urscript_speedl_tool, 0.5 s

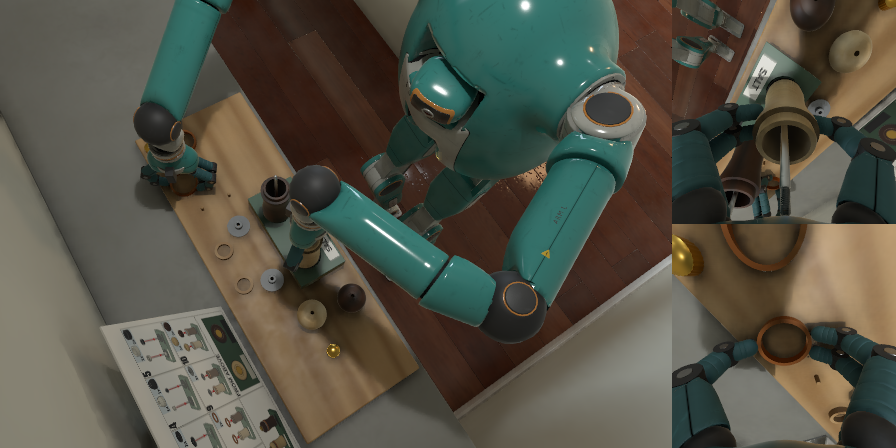R -223 994 440, 0 100 -1, 100 0 4, 53, tips 0 -36 132, 12 35 134, -12 34 134. L 28 896 288, -1 100 0, -46 -1 -89, 44, tips 0 33 132, 12 -28 131, -12 -28 131. Base. Camera 1010, 8 94 34, 100 -9 0

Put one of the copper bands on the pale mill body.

speedl(in_tool([0.000, 0.000, 0.000, 0.00, 0.00, 0.00]), a=5) # right
rq_move(168) # right
set_thumb([0.000, 0.007, -0.003]) # right
set_index([0.000, -0.011, -0.006]) # right
set_middle([0.000, -0.010, -0.007]) # right
speedl(in_tool([0.000, 0.000, 0.008, 0.00, 0.00, 0.00]), a=5) # left
rq_move(194) # left
set_thumb([0.000, 0.019, 0.008]) # left
set_index([0.000, -0.016, 0.004]) # left
set_middle([0.000, -0.016, 0.004]) # left
set_base([0.000, 0.000, 0.000])
